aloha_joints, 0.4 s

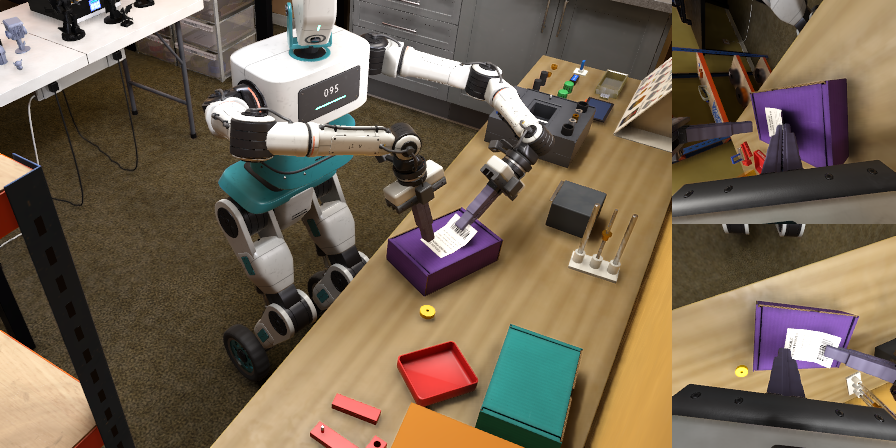R joints 115 25 -110 93 107 -63 75, 524 -47 115, 21 22 -95, 17 95 26, 0. L joints 83 34 -82 68 -52 75 -163, 543 61 95, -14 -73 -67, 12 66 -74, 0. Torso joints 286. Base. Camera 1157 -957 1064, -54 53 -65, 68 73 2
[1.452, 0.591, -1.426, 1.182, -0.905, 1.306, -2.837, 0.00, 2.003, 0.443, -1.924, 1.629, 1.862, -1.108, 1.316, 0.00, 0.286, 0.000, 0.000, 0.000]

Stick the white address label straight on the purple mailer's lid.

[1.452, 0.591, -1.426, 1.182, -0.904, 1.306, -2.837, 0.00, 1.937, 0.322, -1.947, 1.531, 1.833, -1.047, 1.342, 0.00, 0.286, 0.000, 0.000, 0.000]
